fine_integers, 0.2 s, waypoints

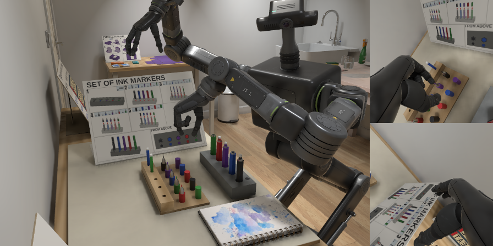R 450 -339 372, 0 0 -100, 100 0 0, 96, tips 15 -12 123, 21 106 124, 4 106 125, -13 107 122, -28 104 102. L 489 -39 164, 1 -2 -100, -68 73 -2, 12, tips 15 -28 125, 15 -66 126, 7 -43 74, -10 -40 66, -22 -39 59. Base. Camera 1026 709 536, -54 -77 -35, -81 58 -2
44978,-33928,37205,22214,22214,25,9600,1496,-1203,12306,2111,10564,12424,396,10633,12532,-1254,10668,12163,-2814,10436,10223,48866,-3927,16363,-11550,29196,-268,1200,1495,-2777,12456,1478,-6609,12575,652,-4345,7417,-960,-4007,6562,-2151,-3930,5914,0,0,0

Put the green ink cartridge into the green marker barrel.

44953,-33921,37225,22205,22210,21,9600,1492,-1200,12307,2112,10562,12425,393,10631,12533,-1256,10666,12164,-2815,10434,10224,54145,-5458,15581,-10927,29434,-183,1195,1498,-2756,12459,1457,-6591,12571,643,-4327,7412,-962,-4025,6520,-2133,-3930,5889,-14,1,-1
